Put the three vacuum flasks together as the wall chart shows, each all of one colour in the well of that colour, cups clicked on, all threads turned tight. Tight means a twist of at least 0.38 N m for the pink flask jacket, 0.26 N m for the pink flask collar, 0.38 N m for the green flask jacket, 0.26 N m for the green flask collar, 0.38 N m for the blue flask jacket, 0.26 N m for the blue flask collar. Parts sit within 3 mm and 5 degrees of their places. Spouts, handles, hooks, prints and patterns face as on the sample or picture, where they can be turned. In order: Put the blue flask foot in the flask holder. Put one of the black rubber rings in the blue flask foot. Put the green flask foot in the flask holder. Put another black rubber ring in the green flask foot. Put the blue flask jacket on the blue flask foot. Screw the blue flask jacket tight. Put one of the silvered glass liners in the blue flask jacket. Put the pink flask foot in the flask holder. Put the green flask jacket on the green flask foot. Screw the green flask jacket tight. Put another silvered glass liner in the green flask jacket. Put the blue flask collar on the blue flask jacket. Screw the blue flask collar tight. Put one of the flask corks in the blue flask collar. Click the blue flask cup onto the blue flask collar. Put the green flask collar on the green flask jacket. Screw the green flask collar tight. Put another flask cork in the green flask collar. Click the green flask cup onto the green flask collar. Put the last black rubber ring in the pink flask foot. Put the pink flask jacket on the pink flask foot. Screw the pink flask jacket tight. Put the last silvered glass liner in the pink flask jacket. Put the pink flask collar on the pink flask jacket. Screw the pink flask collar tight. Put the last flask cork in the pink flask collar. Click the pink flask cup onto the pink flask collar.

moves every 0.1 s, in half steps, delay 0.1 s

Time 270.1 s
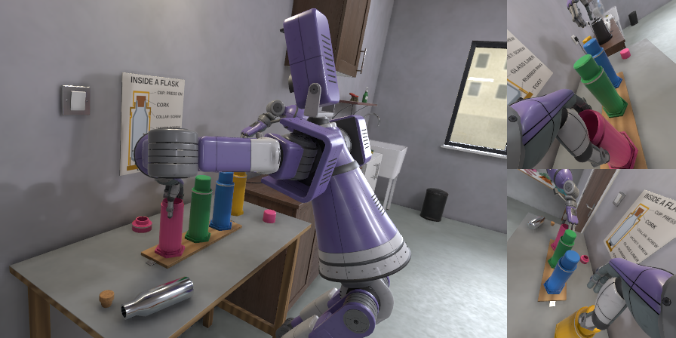C514 R503566591500600500410500456047t515516624i524578625m506578625r490541566e593542608 L447599496500600501491501400064t519495625i523416625m506415625r489457561e464533405

L498510498500538498500
L498510498500530498500t494471497i500510500
hold
L500510498500504500500
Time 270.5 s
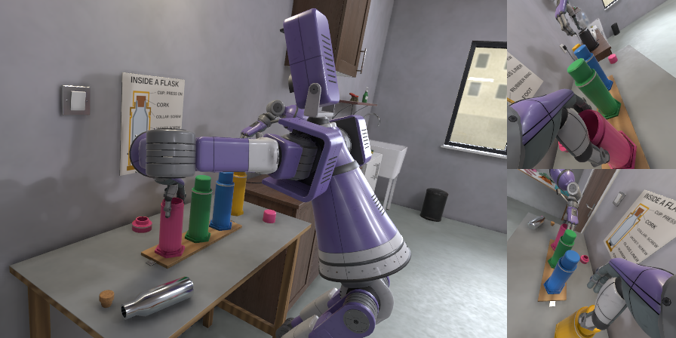C514 R503566591500600500410500456047t515516624i524578625m506578625r490541566e593542608 L447599496500600500473500404064t519495625i523416626m506415625r489455559e463534407

Lt493471496
hold
L498510500498504498500
L498510500500512498500
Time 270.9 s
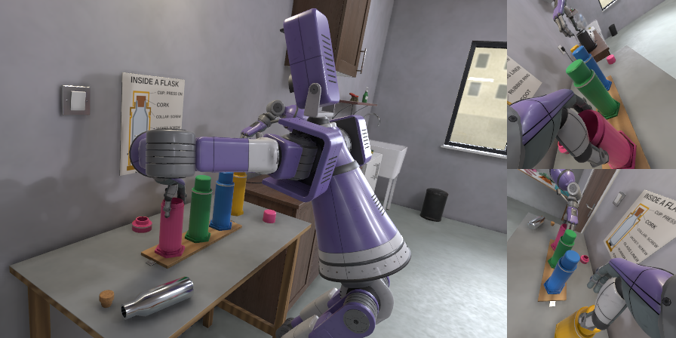C514 R503566590500600500410500456047t515516624i524578625m506578625r490541566e593542608 L447599496500600501473500404064t518495624i524416626m506415625r489455560e462534407

L498510498500518500500
L498510498500514500500
hold
hold
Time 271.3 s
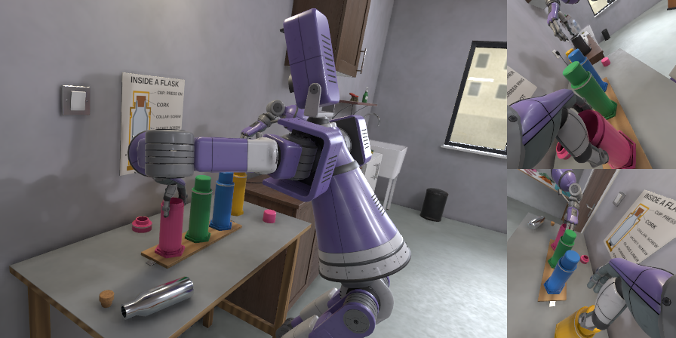C514 R503566590500600500410500456047t515516624i524578625m506578625r490541566e593542608 L447599496500600501465501406064t518495624i524416626m506415625r489455560e462534408

L498510500498516498500t494469496i499511499m500511498
L498510500498528498500t494467495i499512499m500512498
L498510500500520498500
L498510498500508500500
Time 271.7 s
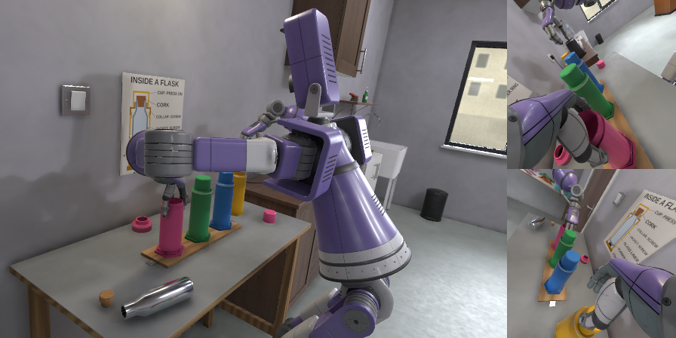C514 R503566590500600500410500456047t515516624i524578625m506578625r490541566e593542608 L447599496500600500454500411064t517495624i524416626m506415625r489455559e461535410

hold
L498510500
hold
L498506500t495468495i499511499m500511498
L498502500t496476498i500508500m500508499
L498502500t498492500i500503500m500503500r500500499
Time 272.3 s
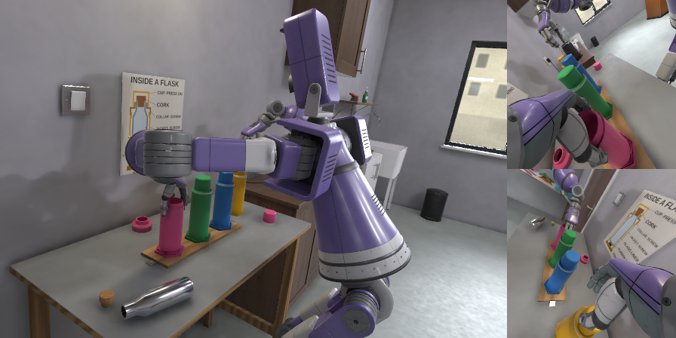C514 R503566590500600500410500456047t515516624i524578625m506578625r490541566e593542608 L447599496500600500453500412064t517495624i524416626m506414625r489455559e461535410

L498500500t500501500i500499500m500499500r500500501
Lt500501500r500500501
L500498500t500502500i500498500m500499500r500500501
L500492500t500502500i500498500m500498500
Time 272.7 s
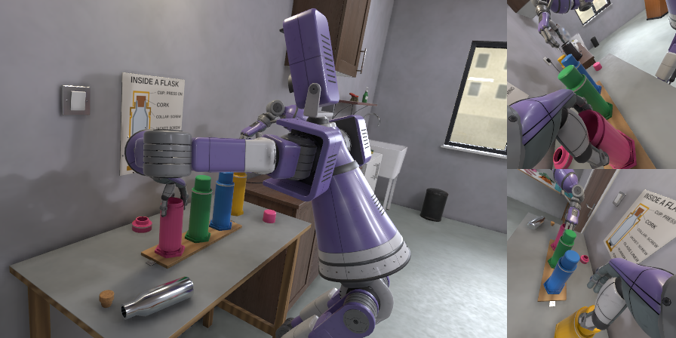C514 R503566591500600500410500456047t515516624i524578625m506578625r490541566e593542608 L447599496500600500453500412069t517497624i524414626m507413625r489455560e461535410

L500490500500496500500t499505500i500493500m500494500r500501500e502488496
L500494500500464500500t499504500i499493500m500494500r500502503
L500498500498432500500t498502500
L500500498498424500500r500502503
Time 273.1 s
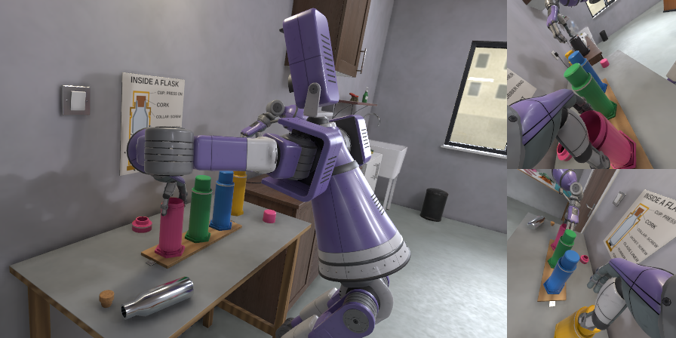C514 R503566591500600500410500456047t515516624i524578625m506578625r490541566e593542608 L447598496500600499477499403080t516502624i524407626m507407625r490457562e463533406

L500500500500424500500t499499500r500502503
L500500500502424500500
L502500500502426500500
L500500500500426500500
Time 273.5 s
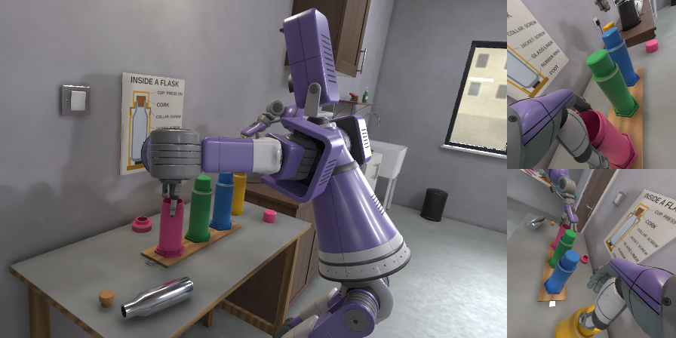C514 R503566591500600500410500456047t515516624i524578625m506578625r490541566e593542608 L447598496500600500531500405079t515501624i523406626m507406625r490459565e467533401

L498500502500420500500r501501501
L498500502500410500500
L498500502500400500500
L498500502500394500500
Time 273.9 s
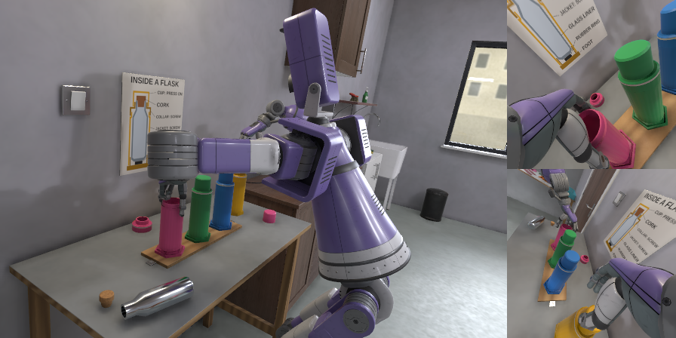C514 R503566590500600500410500456047t515516624i524578625m506578625r490541566e593542608 L447598496501600500583499444079t515501624i523406626m507406625r490460566e462534408

L498500502500390500500
L500500502498386500500
L500502500498390500500e464506615
L500502500498398500500e475486606
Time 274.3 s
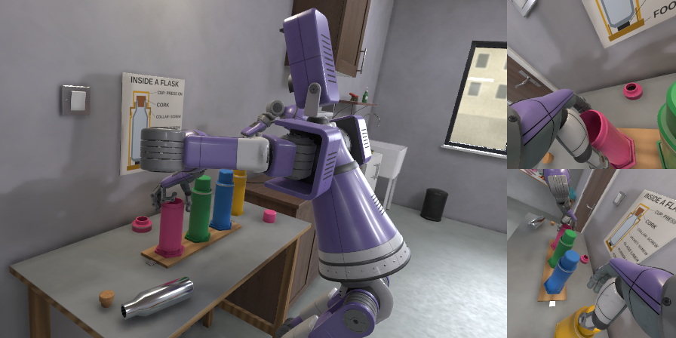C514 R503566591500600500410500456047t515516624i524578625m506578625r490541566e593542608 L447598496501600502597499523079t515501624i523406626m507406625r491460566e453536429

L500500500496412500500t500498500i500501500m500503500e485462589
L500500500496436500500t500495500i500503499m500505500e493458568
L500500500498460500500i500503500m500505500e498468540
L500500500500480500500t499495500i500504500m500504500
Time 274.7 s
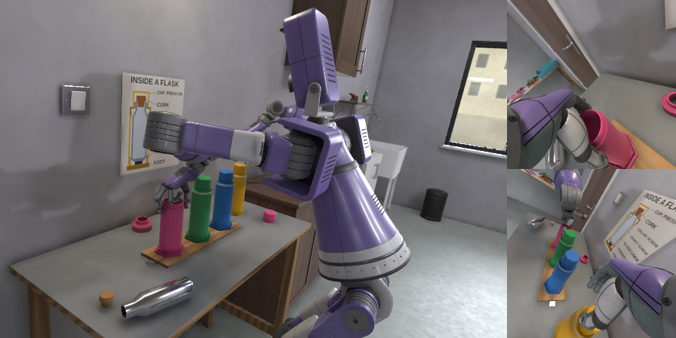C514 R503566591500600500410500456047t515516624i524578625m506578625r490541566e593542608 L447598496500600500575500566072t516497624i523409625m507410625r491460566e451529443

Li500501500m500501500
Lt500489500i500506500m500505500r500500498
Lt501479499i500510500m500510499r500500497
Lt502474498i499512500m499514498
L500500498500504500500t501476498i499511500r500500497
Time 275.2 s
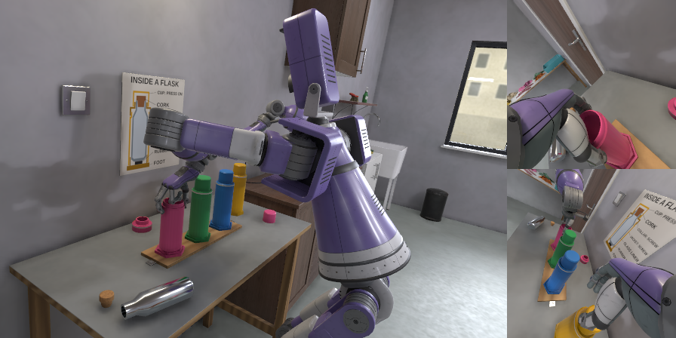C514 R503566591500600500410500456047t515516624i524578625m506578625r490541566e593542608 L447598496500600501573500569066t515493624i524413625m507412625r491460564e451529444

L500500498500530500500t501473497i499514500m499516498r500500497
L500500500500564500500m500515498e506486460
L500500498500588500500r500500497
L500502498500604500500e520490408
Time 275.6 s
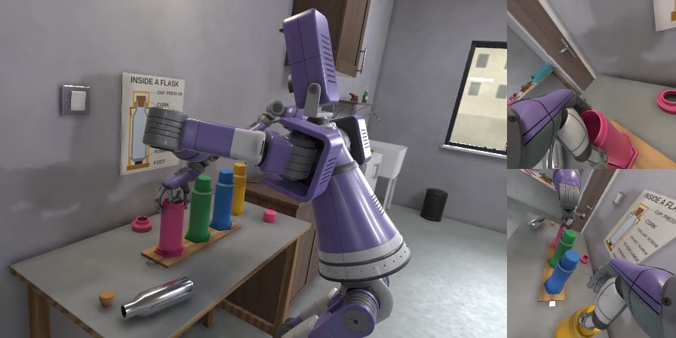C514 R503566591500600500410500456047t515516624i524578625m506578625r490541566e593542608 L447598496500600500591500542065t516493625i523414626m506413625r491460561e452527436

L500502500500612500500r500499497
L500502500500612500500
L500502498500610500500e546508390
L500502498502606500500t499472496i499512499r499499498
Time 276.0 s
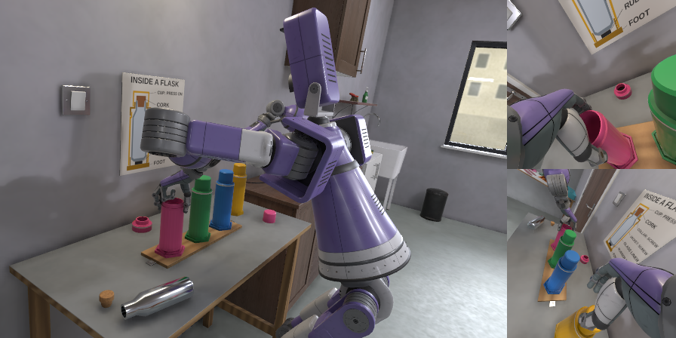C514 R503566590500600500410500456047t515516624i524578625m506578625r490541566e593542608 L447598496500600499593499463065t517493625i523414626m506413625r491459558e460527413

L500502498502596498500
L500502498502582498500
Re498500500 L500502500500576498500t498473497r500498499e514490483
L498502500500570498500
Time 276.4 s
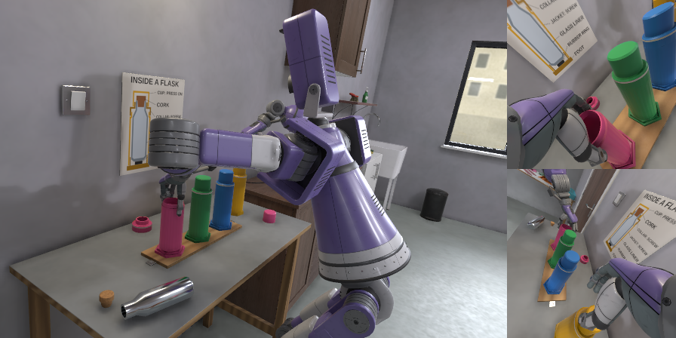C514 R503566590500600500410500456047t515516624i524578625m506578625r490541566e593542608 L447598496500600500548500412065t516493624i523413625m506413625r490458556e466528403

L496502500500568500500e496504502
Re498500500 L496502498502568500500e493524505
L498502498500570500500e488534515
L498502500500582500500e479536528
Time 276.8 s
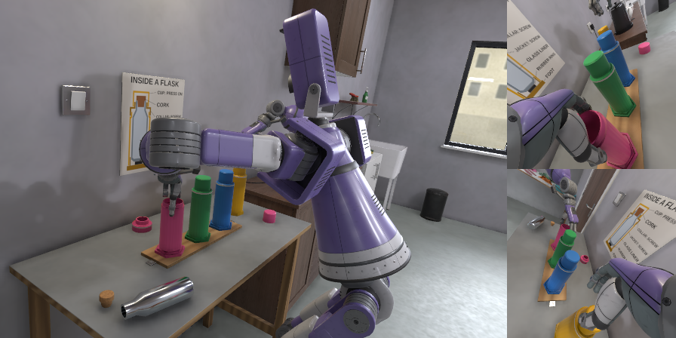C514 R503566590500600500410500456047t515516624i524578625m506578625r490541566e593542608 L447598496500600500500500400065t516493625i523413625m506413625r490456555e464531404

L500502502500588498500
L500502500500588498500
L500502500500578500500t499479498i500510500m500511499
L500500502500550500500t499493500i500503500m500504500
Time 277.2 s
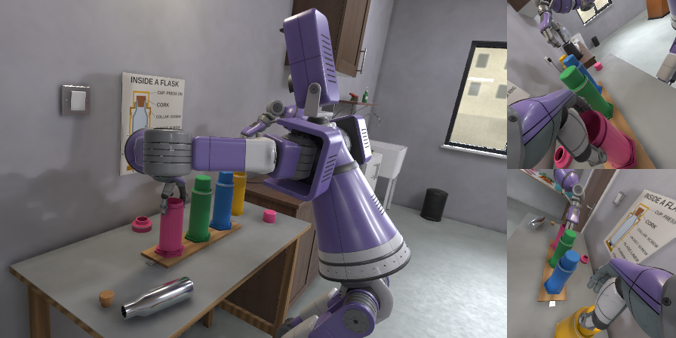C514 R503566590500600500410500456047t515516624i524578625m506578625r490541566e593542608 L447598496500600500441500419065t515493625i523413625m506413625r490456555e458535415

L500500502500520500500t500501500i500499500m500499500
Lt500501500i500499500m500499500
L500500498t500501500i500498500m500498500
Lt499502500i500497500m500498500
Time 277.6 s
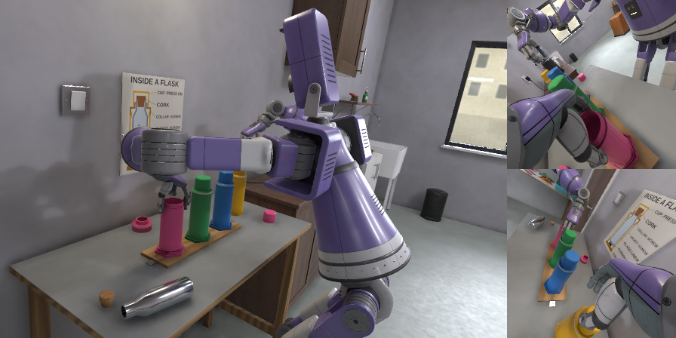C514 R503566590500600500410500456047t515516624i524578625m506578625r490541566e593542608 L447598496500600500430500429069t516496625i524412625m506411625r490456555e457535417

Lt499506500i500494500m500494500r500501502
Lt499505500m500495500r500502506
Li500497500m500497500r500503506
L500500500500492500500r500502507
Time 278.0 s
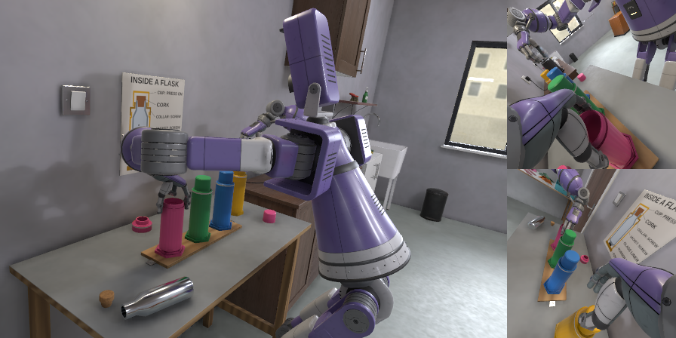C514 R503566591500600500410500456047t515516624i524578625m506578625r490541566e593542608 L447598496500600500430500429080t515501625i524406625m506406626r490458559e457535417

L500500500500466500500t500499500r500501505e513492473
L500500500500438500500t500499500
L500500498500420500500r500500502
L500500498500412500500
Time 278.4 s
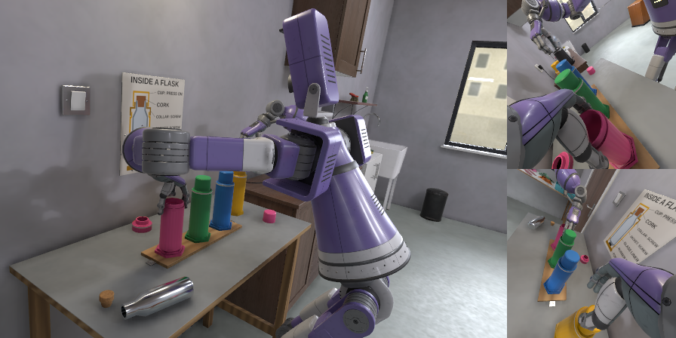C514 R503566591500600500410500456047t515516624i524578625m506578625r490541566e593542608 L447598496500600500456500410080t515500625i524406626m506406626r490460565e462534408

L500500500500414500500e526488462
L502500502500422498500
L502500502500426498500
L502500500500426500500
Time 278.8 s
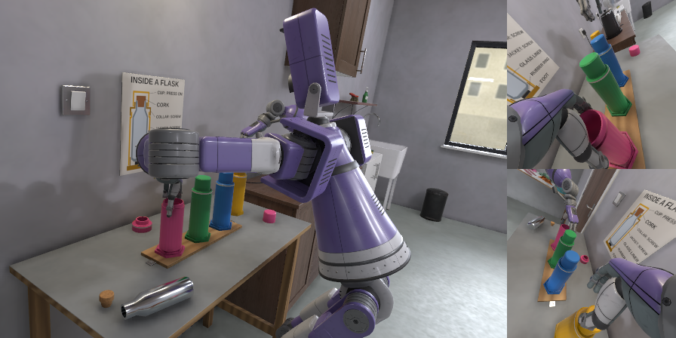C514 R503566591500600500410500456047t515516624i524578625m506578625r490541566e593542608 L447598496501600500515499401079t515500625i524406626m506406626r490460566e466533402

L500500500500424500500
L498500500500422500500
L498500502500410500500
L498498502500398502500
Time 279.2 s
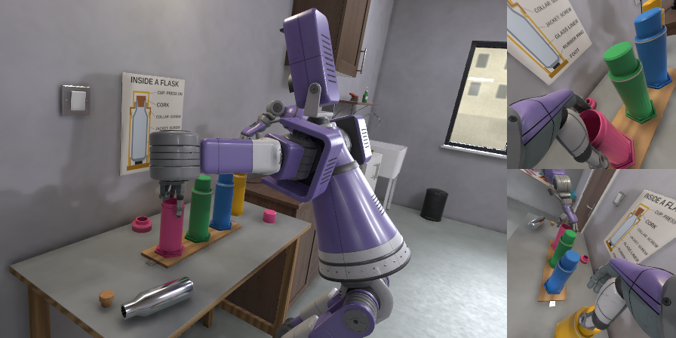C514 R503566590500600500410500456047t515516624i524578625m506578625r490541566e593542608 L447598496501600500567499426079t515500625i524406626m506406626r490460566e464534405

L498498502500394502500e451498583
L498500502500390502500
L498500500498386500500
L500502500498388500500e466508615
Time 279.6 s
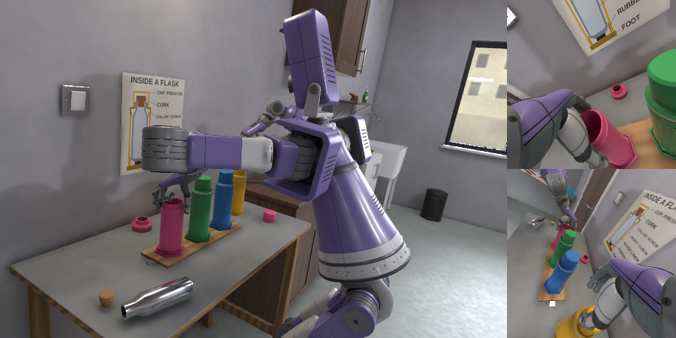C514 R503566590500600500410500456047t515516624i524578625m506578625r490541566e593542608 L447598496501600501600500495079t515500625i524406626m506406626r490460566e454535425

L502502500498402500500e478490600
L502500500496420500500t500499500i500501500m500501500e486470577
L500500500496442498500t500496500i500504500m500505500e494468558
L500500500498464500500t500496500e498472536
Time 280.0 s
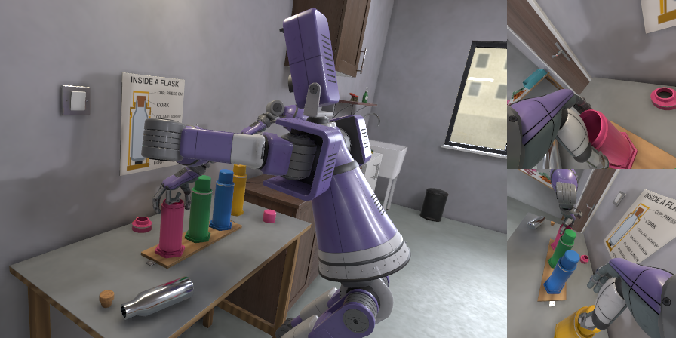C514 R503566591500600500410500456047t515516624i524578625m506578625r490541566e593542608 L447598496500600500581500559078t515500625i524406625m506406626r490460566e451531442

L500500500500480500500t500496500i500505500m500505500
Lt500499500i501500500m501500500
Lt500494500i500503500m500503499
Lt501484500i499507500m500508499r500500497
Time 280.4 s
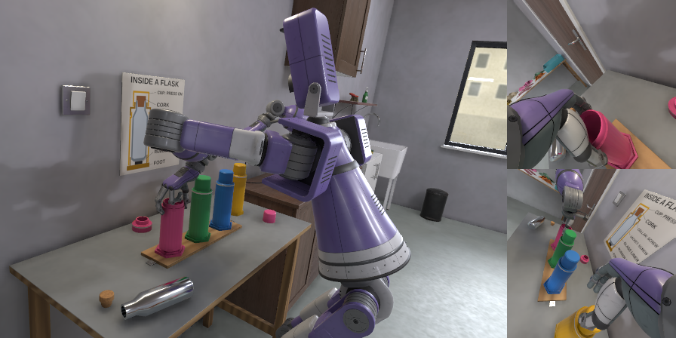C514 R503566590500600500410500456047t515516624i524578625m506578625r490541566e593542608 L447598496500600500573499569070t515496625i524410626m506411625r490460566e451529444

Lt501475498i499512500m500513498
L500500500500502500500t501474498i499512500m500513499r500500497
L500500500500528500500t501473497i499514500m500515498r500500497
L498500500500562500500i499514499e506484462
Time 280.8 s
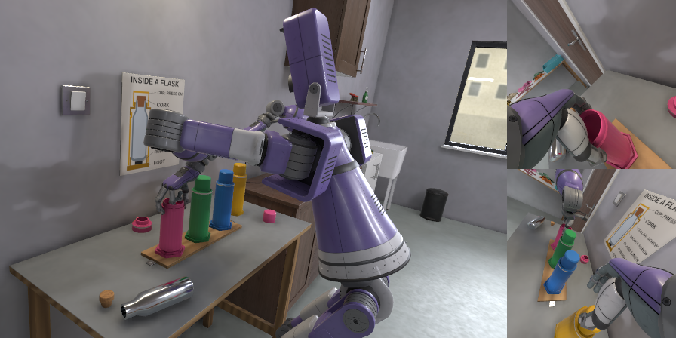C514 R503566591500600500410500456047t515516624i524578625m506578625r490541566e593542608 L447598496501600500578499562065t516493625i524413626m506413625r490460562e451529442

L498500500500586500500r500500497
L500500498500604500500i499513499m500514498r500499497
L500502498502608500500e529498394
L500502500502610500500r500499497
